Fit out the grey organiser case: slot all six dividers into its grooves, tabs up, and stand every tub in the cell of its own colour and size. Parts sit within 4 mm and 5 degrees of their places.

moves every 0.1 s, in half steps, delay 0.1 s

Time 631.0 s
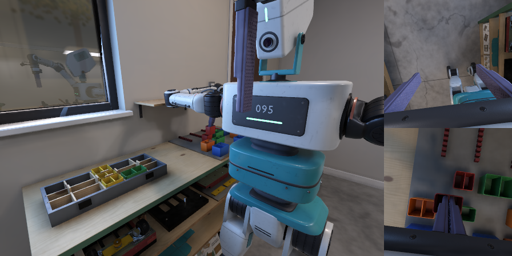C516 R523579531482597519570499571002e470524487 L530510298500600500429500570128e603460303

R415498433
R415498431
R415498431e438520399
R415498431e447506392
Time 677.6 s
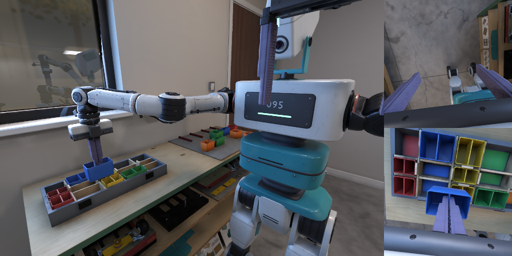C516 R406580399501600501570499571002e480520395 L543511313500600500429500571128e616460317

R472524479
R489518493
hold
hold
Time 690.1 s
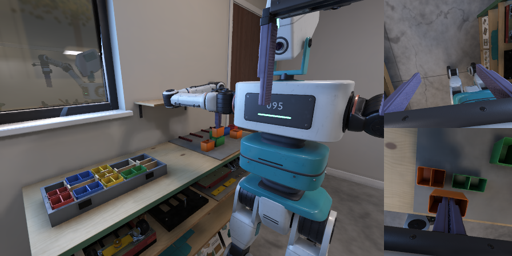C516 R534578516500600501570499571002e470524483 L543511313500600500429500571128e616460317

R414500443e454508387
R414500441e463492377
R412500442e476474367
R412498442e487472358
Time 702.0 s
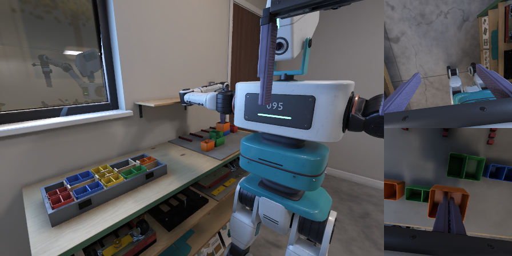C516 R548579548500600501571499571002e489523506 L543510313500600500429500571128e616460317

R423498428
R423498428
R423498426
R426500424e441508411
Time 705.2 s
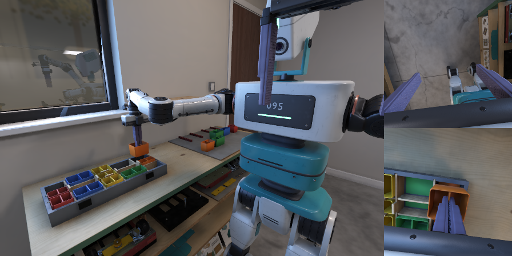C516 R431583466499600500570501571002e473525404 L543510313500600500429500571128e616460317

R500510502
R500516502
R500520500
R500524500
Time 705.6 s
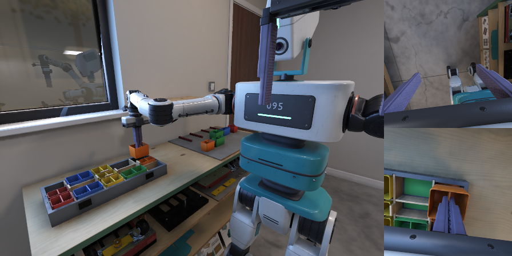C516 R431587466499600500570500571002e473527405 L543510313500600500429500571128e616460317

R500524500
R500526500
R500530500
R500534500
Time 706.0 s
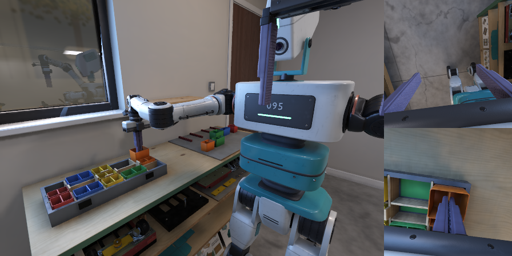C516 R431593466499600500571501571002e473530405 L543510313500600500429500571128e616460317

R500536500
R500534500
R500528500
R500516500
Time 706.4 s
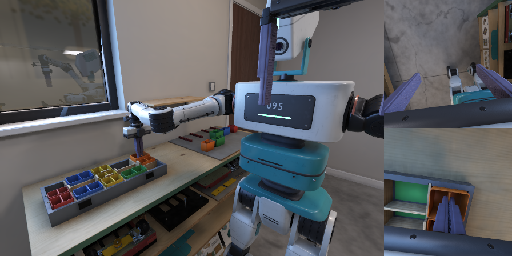C516 R431600466499600500570500571002e474534405 L543510313500600500429500571128e616460317

hold
R500502500
hold
R500502500500500502511
hold
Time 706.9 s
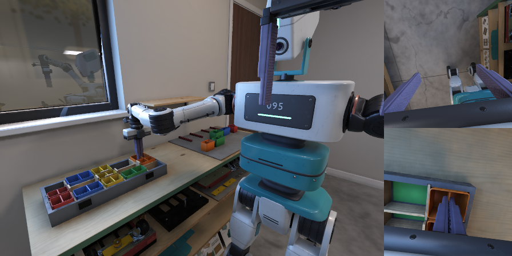C516 R431601466499600500570501571002e474535405 L543510313500600500429500571128e616460317

hold
R500502500500500500500
hold
hold
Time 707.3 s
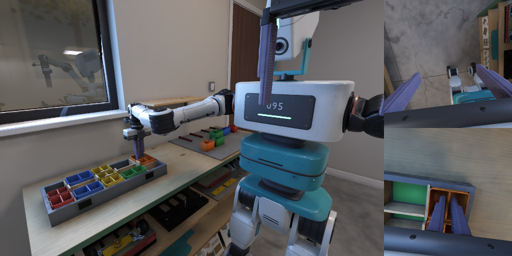C516 R431601466499600500570501571013e474535404 L543510313500600500429500571128e616460317

R500496500
R500482500
R500464500e496476502
R506446503e496464500
R514440505
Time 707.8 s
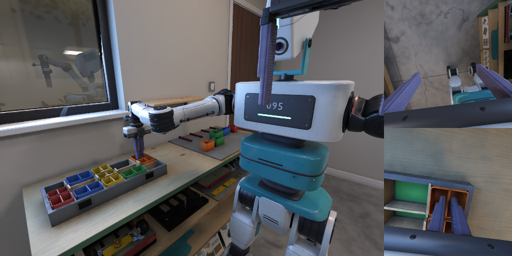C516 R431595466499600500570501571013e474530404 L543510313500600500429500571128e616460317

R533456510
R554480518502500500504
R575492528
R589496535502500500500
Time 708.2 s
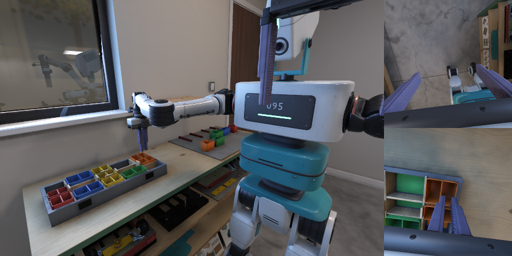C516 R443587471498600501570501571017e475528402 L543511313500600500429500571128e616460317

R594496542
R594496546502500500500
R591496552502500500500
R589498556502500500500
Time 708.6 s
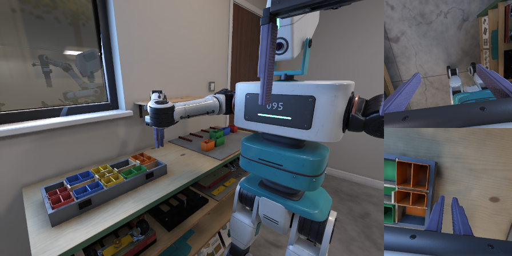C516 R463586481497600502570501571017e473528405 L543510313500600500429500571128e616460317

R586498561502500500500
R584498565502500500500
R579498569504500500500
R575498572
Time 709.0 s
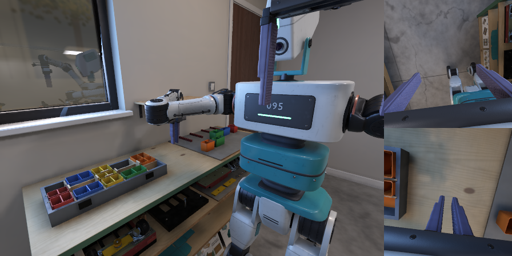C516 R480586493495600503570501571017e465527420 L543510313500600500429500571128e616460317

R570498576
R568498580502500500500
R564500583
R563500585504500500500
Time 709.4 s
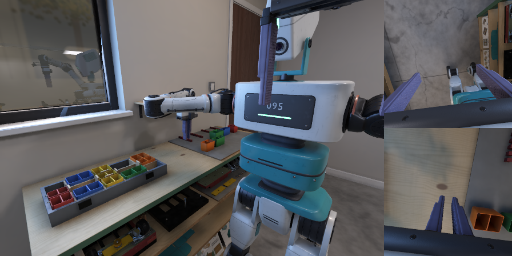C516 R497585512494600504570501571017e461525446 L543510313500600500429500571128e616460317

R563500585
R564500583504500502500
R564500583
R564500583
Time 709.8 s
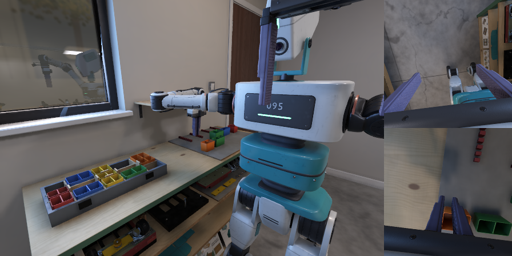C516 R510586528493600506570501571017e465523472 L543510313500600500429500571128e616460317

R564500581504500500500
R566502581
R566502581504502502500
R568502582
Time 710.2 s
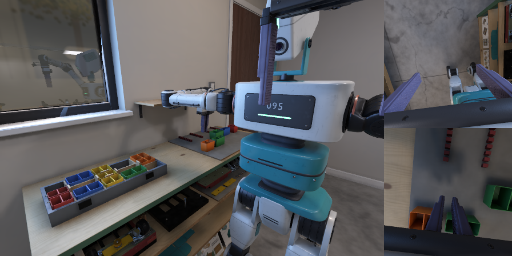C516 R526586549492599507570501571017e477523493 L543511313500600500429500571128e616460317

R568502580504500500500
R566502579504500500500
R564504577504500502500
R559506569
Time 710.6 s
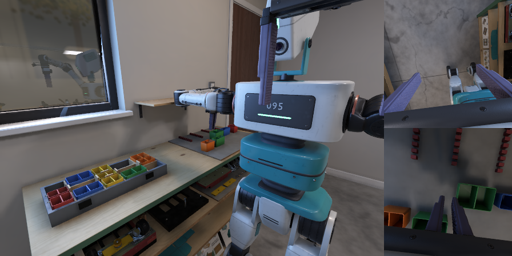C516 R539586564491599508570501571017e493524509 L543511313500600500429500571128e616460317

R541514551
R521520532504502500500
R506514515
hold
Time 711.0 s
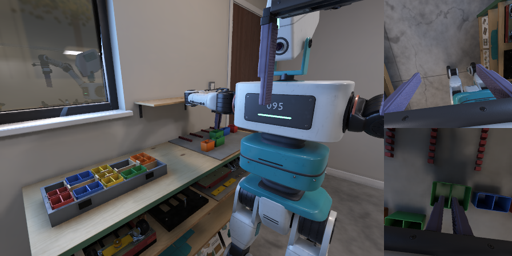C516 R547590574490599509571501571017e501525514 L543510313500600500429500571128e616460317

hold
hold
R496510504
R495524506
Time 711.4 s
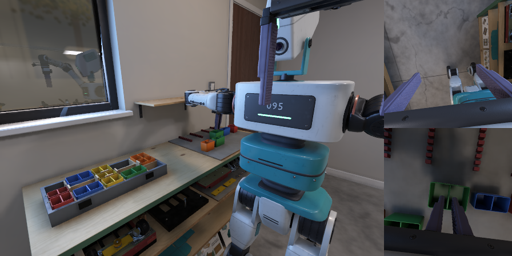C516 R547591574490599510571500571017e501525514 L543510313500600500429500571128e616460317

R495534506
R495538506
R496534504
R498528502
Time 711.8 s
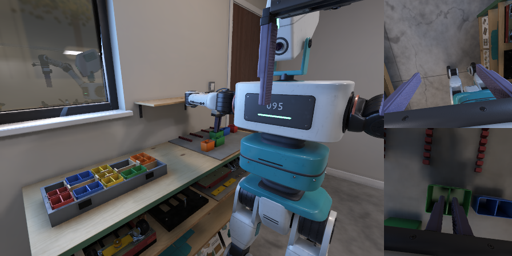C516 R546598575490599510571500571017e501527514 L543510313500600500429500571128e616460317

R500516502
hold
hold
R500498500500500500483
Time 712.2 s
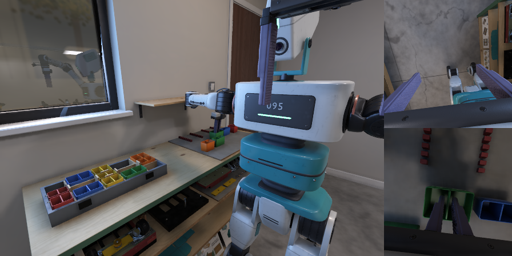C516 R546600576490599510571500571017e501527514 L543510313500600500429500571128e616460317

hold
hold
hold
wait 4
R500482500
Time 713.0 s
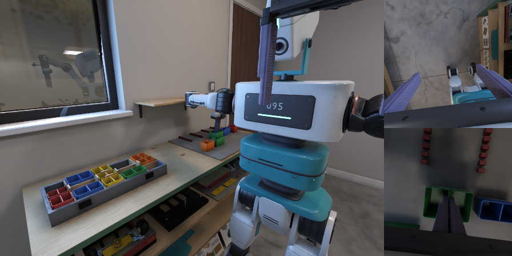C516 R546600576490599510571500571002e501527514 L543510313500600500429500571128e616460317

R498460500
R498436498e496482500
R497422494
R488428481
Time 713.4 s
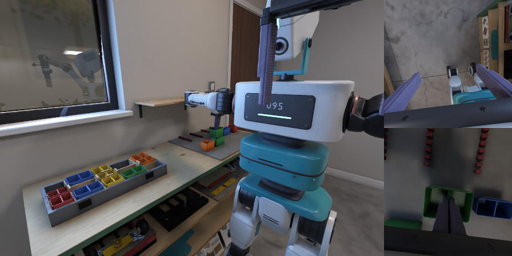C516 R546587575490599510571500571002e500524514 L543510313500600500429500571128e616460317

R475444465
R460468443
R448488424
R441494415
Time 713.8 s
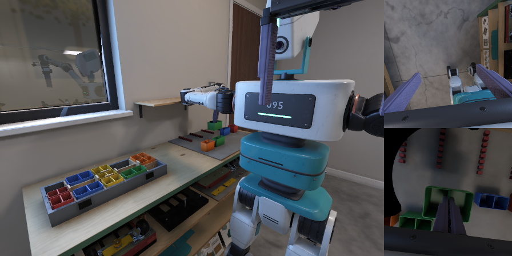C516 R537579563490599511571499571002e489523506 L543510313500600500429500571128e616460317

R437496411e427506430
R435498413e432510422
R435498413e436510417
R433496415e445510412
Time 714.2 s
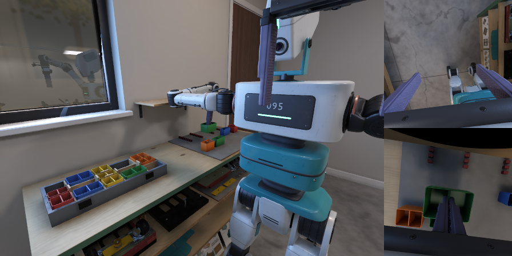C516 R523578544490599511571499571002e473524489 L543510313500600500429500571128e616461317

R433496415e452510404
R430498416e455498397
R430500418e463488390
R426500418e474482381
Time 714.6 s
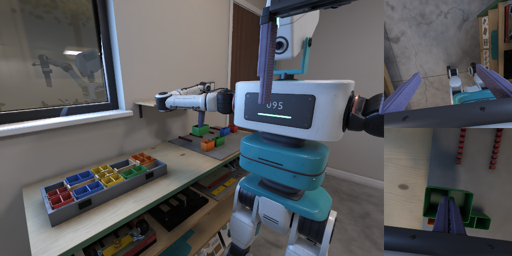C516 R508578526490599511571499571002e463525465 L543511313500600500429500571128e616460317

R426498420e483480374
R426498424e495488375
R426498424e507504380
R422498423e516514383
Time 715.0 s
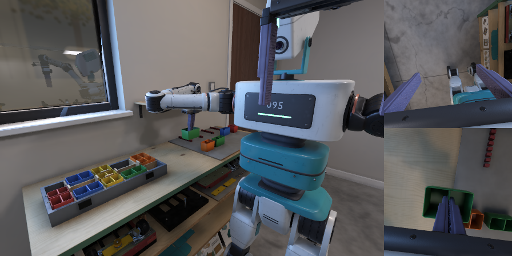C516 R491578508490599510571499571002e462523437 L543511313500600500429500571128e616460317

R421498425e526516388
R421500427
R419500429
R417500431
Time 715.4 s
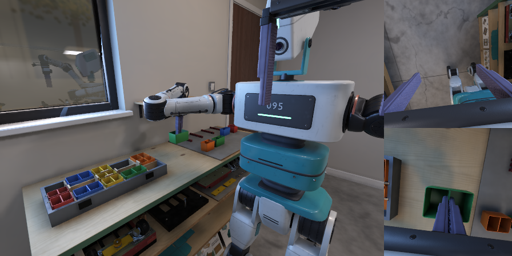C516 R476577494491599510571499571002e469527413 L543510313500600500429500571128e616460317

R417500431
R415500433
R414500435
R414502437
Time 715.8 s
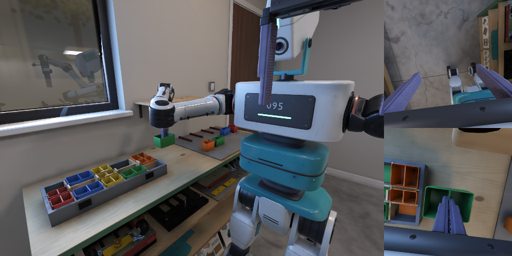C516 R454578477491599510571499571002e477529399 L543510313500600500429500571128e616460317

R414502437
R412502436
R412502438
R412502440500500504500
